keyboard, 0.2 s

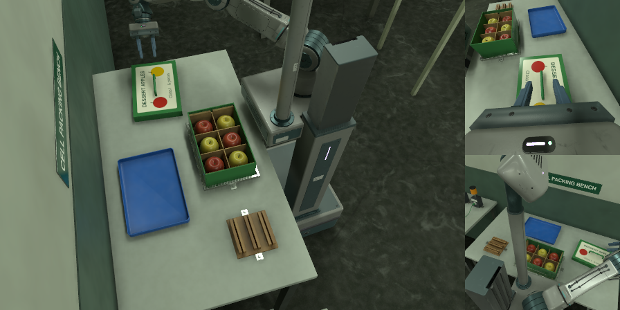R -337 1041 1177, 13 64 -76, -99 -1 -17, 42. Base. Camera 1205, 0 83 55, 100 0 0

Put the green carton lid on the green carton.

> f4 s1
